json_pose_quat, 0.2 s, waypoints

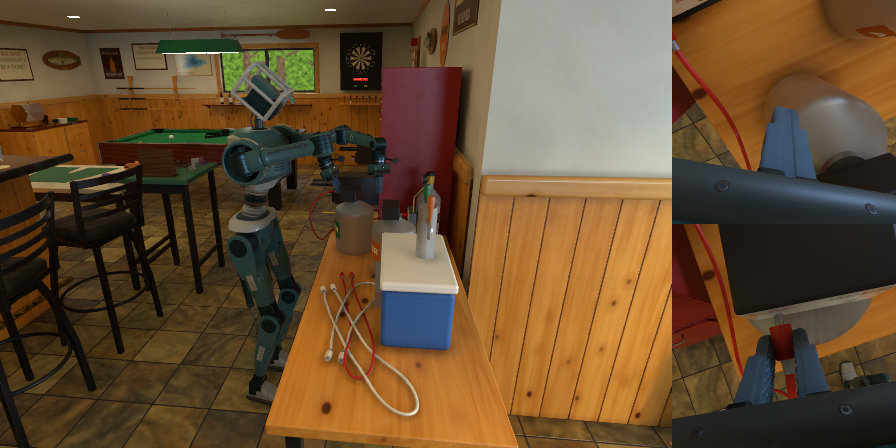R 356 109 1070, 44 -2 -90, -4 -100 0, 17. L 540 123 1076, 7 -17 -98, -51 -85 11, 0. Base. Camera 735 -1687 1605, -20 91 -36, 98 21 -1
{"right": {"position": [0.356, 0.109, 1.070], "rotation": [0.004, 0.974, -0.021, 0.225], "gripper": 0.017}, "left": {"position": [0.540, 0.123, 1.076], "rotation": [0.074, 0.960, -0.264, 0.059], "gripper": 0.000}, "base": [0.000, 0.000, 0.000]}

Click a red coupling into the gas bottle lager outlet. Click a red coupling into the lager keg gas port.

{"right": {"position": [0.358, 0.108, 1.070], "rotation": [0.004, 0.974, -0.022, 0.226], "gripper": 0.000}, "left": {"position": [0.506, 0.107, 1.106], "rotation": [0.097, 0.923, -0.372, 0.019]}}
